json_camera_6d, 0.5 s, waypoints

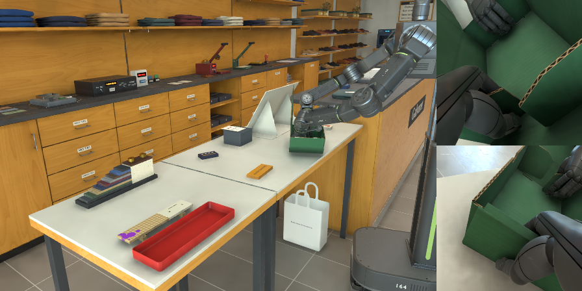R 509 -53 1929, 20 92 35, -29 39 -87, 4, tips 15 32 103, 17 47 105, 3 49 104, -11 50 101, -24 51 92. L 408 16 1734, 3 94 34, -6 34 -94, 0, tips 11 -32 103, 17 -41 105, 4 -41 104, -10 -41 101, -23 -40 92. Base. Camera 1372, -3 -95 -31
{"right": {"position": [0.509, -0.053, 1.929], "rotation": [0.935, -0.070, -0.347, -0.295, 0.391, -0.872], "gripper": 0.004, "thumb": [0.015, 0.032, 0.103], "index": [0.017, 0.047, 0.105], "middle": [0.003, 0.049, 0.104], "ring": [-0.011, 0.050, 0.101], "little": [-0.024, 0.051, 0.092]}, "left": {"position": [0.408, 0.016, 1.734], "rotation": [0.997, -0.009, -0.071, -0.064, 0.339, -0.939], "gripper": 0.000, "thumb": [0.011, -0.032, 0.103], "index": [0.017, -0.041, 0.105], "middle": [0.004, -0.041, 0.104], "ring": [-0.010, -0.041, 0.101], "little": [-0.023, -0.040, 0.092]}, "base": [0.000, 0.000, 0.000]}

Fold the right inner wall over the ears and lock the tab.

{"right": {"position": [0.513, -0.046, 1.935], "rotation": [0.929, -0.103, -0.355, -0.287, 0.406, -0.868], "gripper": 0.000, "thumb": [0.019, 0.068, 0.078], "index": [0.016, 0.024, 0.093], "middle": [0.004, 0.038, 0.099], "ring": [-0.010, 0.046, 0.100], "little": [-0.023, 0.050, 0.091]}, "left": {"position": [0.408, 0.021, 1.736], "rotation": [0.997, -0.016, -0.072, -0.062, 0.334, -0.941], "gripper": 0.000, "thumb": [0.019, -0.072, 0.076], "index": [0.015, -0.017, 0.091], "middle": [0.005, -0.028, 0.095], "ring": [-0.010, -0.037, 0.100], "little": [-0.023, -0.038, 0.091]}, "base": [0.000, 0.000, 0.000]}
